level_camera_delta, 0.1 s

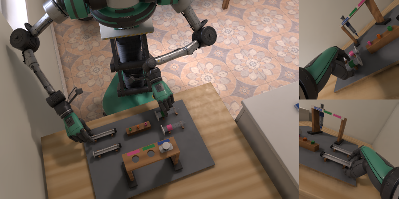R -286 963 397, 48 86 -20, 31 -38 -87, 19, tips 15 23 125, 15 71 125, 6 44 75, -10 40 66, -21 39 60. L 36 958 515, 24 88 -41, -30 47 83, 22, tips 15 -21 124, 15 -73 125, 6 -43 75, -10 -40 66, -21 -39 59. Base. Camera 1000, -3 85 52, 100 3 0

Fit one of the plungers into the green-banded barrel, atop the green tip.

R500502499500500500499t500501499i500500500m500500500r500500500l500500499 L501503500500500500501t500500500i499500500m500500499r500500500l500500500 B500500500
